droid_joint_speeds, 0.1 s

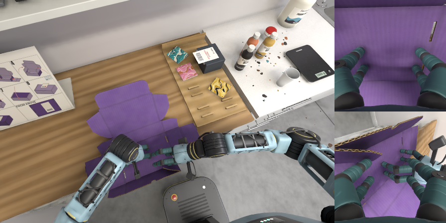R joints 42 24 -74 115 50 -51 -3, 350 138 982, 11 76 -64, 9 64 77, 63, tips 19 -40 131, 19 40 131, -19 40 131, -19 -40 131. L joints 36 58 -54 116 61 -90 -38, 398 242 916, 0 0 -100, -4 100 0, 87, tips 18 51 131, 19 -52 131, -19 -52 131, -19 51 131. Torso joints 786. Base. Camera 276 148 1638, 37 -12 -92, -29 -96 1

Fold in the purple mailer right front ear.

[-0.06, 0.43, 0.07, 0.29, 0.18, 0.08, -0.14, 0.43, 0.000, 0.000, 0.000, 0.000, 0.000, 0.000, 0.000, 0.000, 0.000, 0.000, 0.000, 0.000, 0.00, 0.00, 0.00, 0.00, 0.00, 0.00, 0.00, 0.35, 0.000, 0.000, 0.000, 0.000, 0.000, 0.000, 0.000, 0.000, 0.000, 0.000, 0.000, 0.000, 0.000, 0.000, 0.000, 0.00]
